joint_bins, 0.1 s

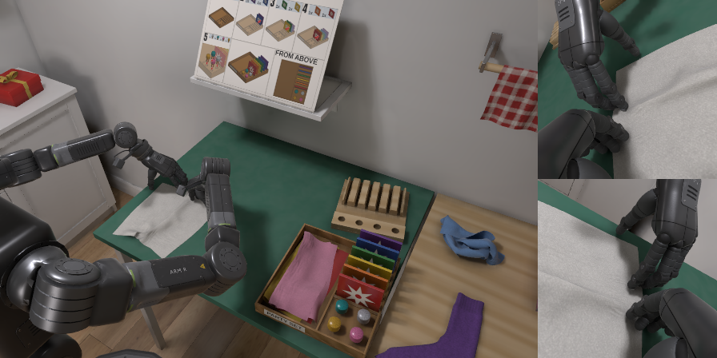R joints 58 20 -54 74 68 -68 -32, 550 -41 17, -1 -4 -100, 35 94 -4, 87, tips 15 -5 124, 21 100 126, 4 94 125, -13 99 121, -28 99 105. L joints 59 30 -58 76 78 -65 -36, 550 107 17, -1 4 -100, -35 94 4, 87, tips 15 6 124, 21 -99 126, 3 -93 126, -12 -100 122, -28 -100 105. Torso joints 262. Base. Camera -122 -721 956, 63 40 -67, 52 -86 -3

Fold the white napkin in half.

128 127 128 128 128 128 128 249 128 128 128 128 128 128 128 129 127 128 128 128 128 128 128 128 128 128 128 128 128 129 249 128 128 128 128 128 128 128 127 127 128 128 128 128 128 128 128 128 128 128
